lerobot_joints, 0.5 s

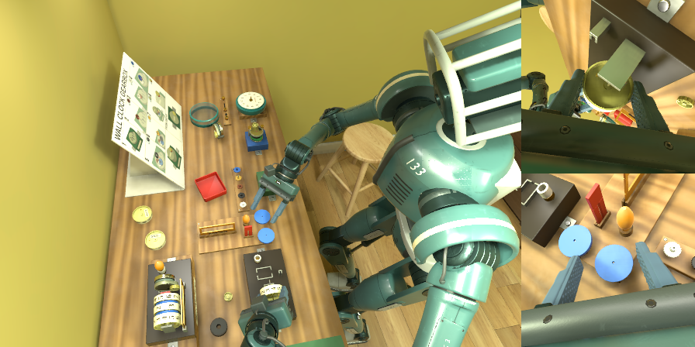R joints 31 30 -50 119 -140 64 8, 441 -4 43, 43 59 -68, 81 -59 0, 66. L joints 32 57 -30 93 -70 91 135, 413 254 70, -17 -73 -67, 88 20 -43, 57. Torso joints 394. Base. Camera 450 525 912, 1 -62 -79, -100 -4 2
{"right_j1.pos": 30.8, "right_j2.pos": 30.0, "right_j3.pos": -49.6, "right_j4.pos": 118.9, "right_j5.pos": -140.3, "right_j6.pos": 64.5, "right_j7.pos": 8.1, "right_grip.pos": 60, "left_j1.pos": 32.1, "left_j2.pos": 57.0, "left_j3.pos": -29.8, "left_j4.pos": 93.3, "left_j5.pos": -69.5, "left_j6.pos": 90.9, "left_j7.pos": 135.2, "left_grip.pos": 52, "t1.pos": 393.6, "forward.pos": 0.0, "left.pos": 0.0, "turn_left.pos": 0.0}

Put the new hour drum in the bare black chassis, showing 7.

{"right_j1.pos": 30.8, "right_j2.pos": 30.0, "right_j3.pos": -49.6, "right_j4.pos": 118.9, "right_j5.pos": -140.3, "right_j6.pos": 64.5, "right_j7.pos": 8.1, "right_grip.pos": 60, "left_j1.pos": 32.7, "left_j2.pos": 58.1, "left_j3.pos": -29.9, "left_j4.pos": 87.5, "left_j5.pos": -65.8, "left_j6.pos": 96.2, "left_j7.pos": 133.5, "left_grip.pos": 47, "t1.pos": 393.6, "forward.pos": 0.0, "left.pos": 0.0, "turn_left.pos": 0.0}
